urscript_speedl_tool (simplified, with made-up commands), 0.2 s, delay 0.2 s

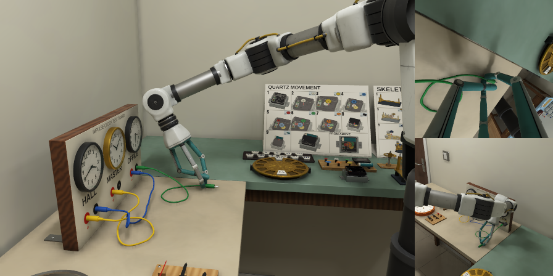R -18 423 969, 46 88 -9, 86 -47 -18, 16, tips 0 28 181, 8 3 199, -7 3 199. Camera 433, 0 27 96, 100 0 0

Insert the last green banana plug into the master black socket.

speedl(in_tool([0.000, 0.000, 0.000, 0.00, 0.00, 0.00]), a=5)
rq_move(215)
set_thumb([0.000, 0.000, 0.000])
set_index([-0.022, 0.002, -0.012])
set_middle([0.024, 0.002, -0.011])
